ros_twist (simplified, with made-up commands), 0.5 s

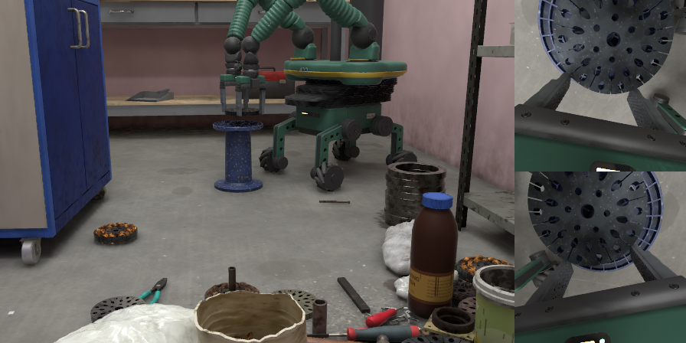R 485 -121 328, 0 4 -100, 100 -8 0, 91. L 496 19 327, -1 -4 -100, -100 7 1, 91. Base. Camera 1619 1762 569, -54 -81 -23, -83 55 0

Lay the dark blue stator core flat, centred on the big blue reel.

right_twist: {linear: {x: 0.013, y: -0.015, z: -0.024}, angular: {x: 0.00, y: 0.00, z: 0.00}}
right_gripper: {position: 0.090}
left_twist: {linear: {x: 0.015, y: -0.015, z: -0.023}, angular: {x: 0.00, y: 0.00, z: 0.00}}
left_gripper: {position: 0.090}
cmd_vel: {linear: {x: 0.000, y: -0.001}, angular: {z: 0.000}}
